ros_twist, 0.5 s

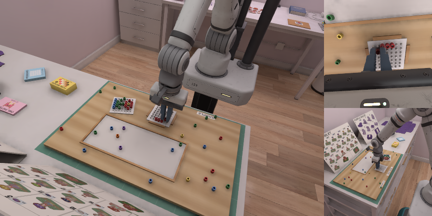R 498 -54 42, -1 0 -100, 6 -100 0, 9. Camera 944 99 528, -68 -26 -69, -43 90 8

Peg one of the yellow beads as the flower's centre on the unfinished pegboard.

twist: {linear: {x: 0.002, y: 0.008, z: 0.002}, angular: {x: 0.00, y: 0.00, z: 0.00}}
gripper: {position: 0.024}
